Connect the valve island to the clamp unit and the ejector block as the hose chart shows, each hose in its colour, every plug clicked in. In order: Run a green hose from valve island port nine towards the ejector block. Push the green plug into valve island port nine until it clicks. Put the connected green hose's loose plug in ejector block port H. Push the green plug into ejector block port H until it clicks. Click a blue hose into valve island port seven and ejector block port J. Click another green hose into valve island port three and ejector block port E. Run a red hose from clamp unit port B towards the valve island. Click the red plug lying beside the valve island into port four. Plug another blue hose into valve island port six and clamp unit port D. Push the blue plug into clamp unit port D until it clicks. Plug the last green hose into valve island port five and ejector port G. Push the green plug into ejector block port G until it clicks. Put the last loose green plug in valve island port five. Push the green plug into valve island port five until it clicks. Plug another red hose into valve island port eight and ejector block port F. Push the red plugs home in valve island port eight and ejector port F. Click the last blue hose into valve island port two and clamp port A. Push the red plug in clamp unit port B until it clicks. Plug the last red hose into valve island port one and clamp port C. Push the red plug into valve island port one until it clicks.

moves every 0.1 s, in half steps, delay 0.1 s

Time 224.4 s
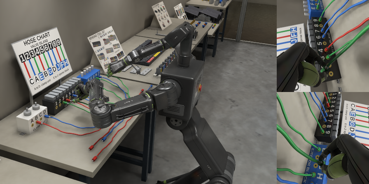C525 R463712758446573543435497424000t502538622i517555625m507545563r490543556l478541551e572646770 L424711660431572503500503400001t511464623i516441625m507455563r490457556l478458551e471677561

R483502511499488498500e482506498 L495502536499512498500i501506498
R475500514499484498500 L493502550499514498500
R472502517499482496500 L492500557501518497500
R471504520499480496500 L490500564501520497500
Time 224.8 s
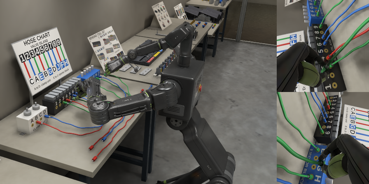C525 R458713761444574537443497418000t502538622i517555625m507545563r490543556l478541551e568653770 L422712671433574510489503401002t514465623i516440625m507455563r490457556l478458551e468676569

R464502522497474497500 L487502578500524496500t501492498i501508498
R456504525497470497500 L486506591500528496500t500493498i500507498
R455514523497474499500 L482510588500526496500t500492497i501508497
R460522519499480498500 L482520571501522497500t501489497i502510497
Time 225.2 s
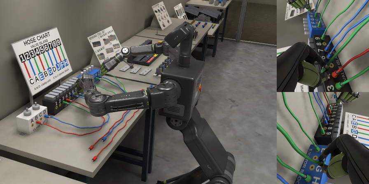C525 R448715766440576524459496409000t502538622i517554625m507545563r490543556l478541551e558664768 L419714690439576521471504404002t513465623i516440625m507455563r490457556l478458551e465675586

R473524513500488500500 L484524542500514500500t502487496i502512496e501510558
R484520504 L489524517500506500500t502485495i502514495
R496510500 L494514500t502488496i502513495
Lt501494498i501507497
